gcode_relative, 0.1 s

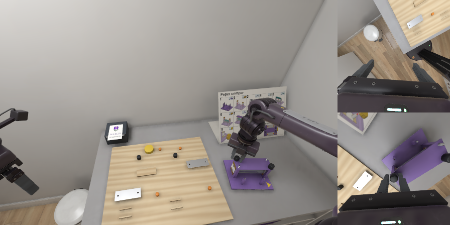R 438 -461 116, 0 0 -100, -78 -62 0, 28. L 453 270 351, 0 0 -100, -71 -70 0, 110. Base. Camera 136 -29 740, 73 -25 -64, -32 -95 0

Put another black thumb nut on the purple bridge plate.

T1 G91 G1 X0.0 Y0.0 Z0.0 A0.0 B0.0 C3.4 S35.9
